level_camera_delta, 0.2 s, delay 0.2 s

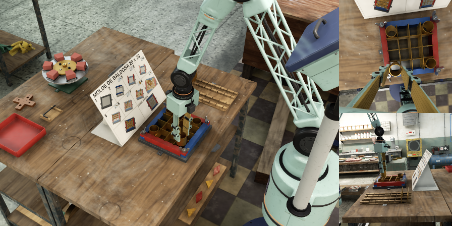R 51 1285 1250, -1 100 1, 72 0 69, 45. Base. Camera 1403, 0 68 73, 100 0 0

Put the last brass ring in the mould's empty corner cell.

R499511503500500500489 B500500500
